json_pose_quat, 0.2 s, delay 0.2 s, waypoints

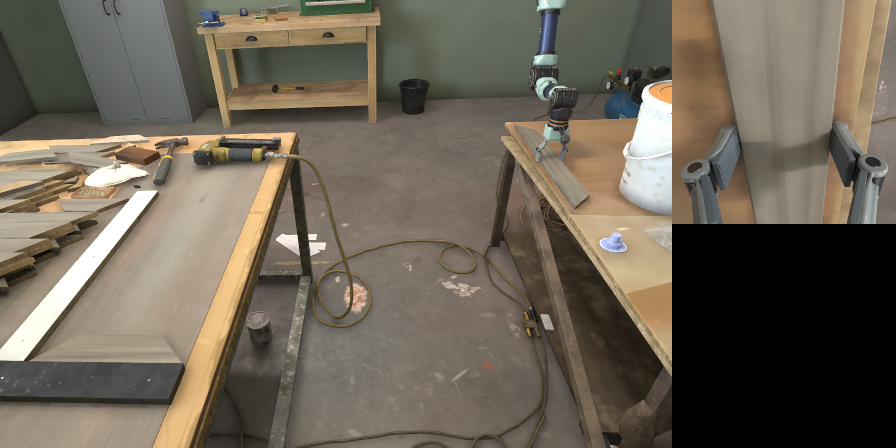R 415 -43 12, 0 0 -100, -1 -100 0, 73. Base. Camera 1955 -727 779, -82 -8 -56, -5 100 -6
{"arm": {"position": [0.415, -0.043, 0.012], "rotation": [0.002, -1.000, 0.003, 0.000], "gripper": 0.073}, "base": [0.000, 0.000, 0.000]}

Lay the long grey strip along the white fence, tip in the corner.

{"arm": {"position": [0.415, -0.044, 0.031], "gripper": 0.064}}
